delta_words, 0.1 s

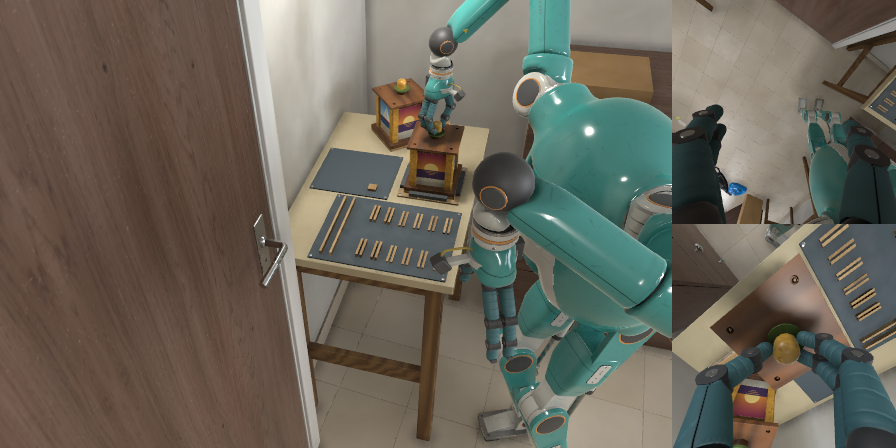R 225 920 1430, -2 100 -4, -77 -4 -64, 25, tips 0 -21 145, 12 22 146, -12 20 146. L 173 694 584, -1 100 1, -18 -1 98, 126, tips 0 75 145, 12 -74 147, -12 -74 147. Base. Camera 1111, -4 66 75, 100 5 0

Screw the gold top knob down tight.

R right 0 ccw 5 open 2t500499500i500500501m500502500 L right 0 B500500500
